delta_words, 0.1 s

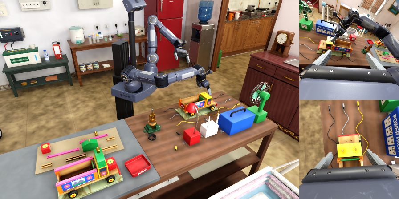R 454 806 1426, 40 90 18, 41 0 -91, 107. L 290 638 1675, 12 40 -91, -92 -31 -25, 110. Base. Camera 995, 0 53 85, 100 0 0

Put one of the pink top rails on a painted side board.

R left 2 tipaway 0
